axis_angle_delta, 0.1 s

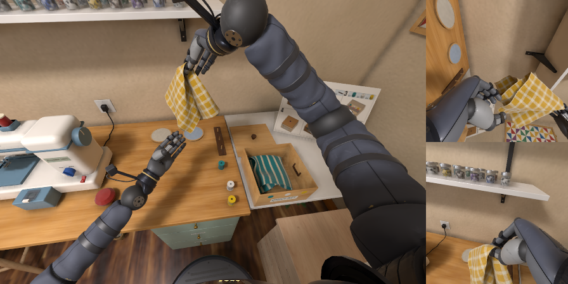R 578 -4 469, 25 50 -83, 97 -14 21, 0, tips 16 38 125, 22 51 126, 6 49 126, -13 47 122, -28 49 109. L 509 59 272, 26 -76 60, -92 0 40, 25, tips 15 -27 124, 21 -67 126, 4 -67 125, -13 -68 122, -28 -70 109. Base. Head -8 48. Camera 129 -11 657, 66 -9 -74, -14 -99 0

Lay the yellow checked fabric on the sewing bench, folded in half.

right position: 0.0 0.0 0.0; thumb: 0.4 3.7 -1.9; index: -0.3 -2.1 -1.0; middle: -0.1 -1.1 -0.6; ring: 0.0 0.0 0.0; little: 0.0 0.1 0.0
left position: -0.2 -1.3 0.9; rotation: -0.14 0.95 0.28 0.1; gripper: 2.6; thumb: 0.0 0.1 0.0; index: 0.0 0.0 0.0; middle: 0.0 0.0 0.0; ring: 0.0 0.0 0.0; little: 0.0 0.0 0.0
base: 0.0 0.0 0.0
